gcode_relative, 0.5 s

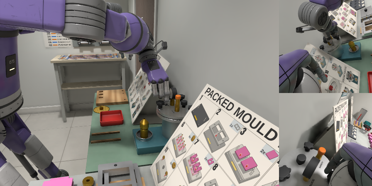R 556 -9 165, 17 4 -98, 24 -97 0, 23, tips 15 22 124, 15 77 126, 6 43 74, -10 40 66. L 414 244 267, 0 0 -100, -71 70 0, 21, tips 15 -22 124, 15 -71 125, 6 -44 75, -10 -40 66. Base. Camera 474 -616 423, 0 93 -37, 100 0 0

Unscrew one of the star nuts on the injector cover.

T1 G91 G1 X3.2 Y-19.1 Z0.0 A0.5 B-2.1 C0.0 S20.2
T1 M100 (index) 0.3 -0.9 0.0
T2 G91 G1 X0.0 Y0.0 Z0.0 A0.0 B0.0 C0.0 S20.9
